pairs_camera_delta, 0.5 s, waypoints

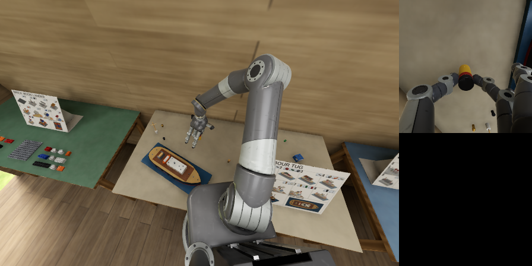R -2 9 986, -3 60 80, -61 62 -49, 24, tips 0 -25 175, 30 99 175, 0 23 178, -30 99 175. Base. Camera 926, 0 -57 -82

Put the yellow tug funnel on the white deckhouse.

position x=-103 y=+79 z=-140 rotation rx=-0.2 ry=-2.2 rz=-3.6 grip=-15 thumb thumb_x=+0 thumb_y=+14 thumb_z=-4 index index_x=+0 index_y=+0 index_z=+0 middle middle_x=+0 middle_y=-21 middle_z=-7 ring ring_x=+0 ring_y=+0 ring_z=+0 | base forward=+0 left=+0 turn_left=+0.0
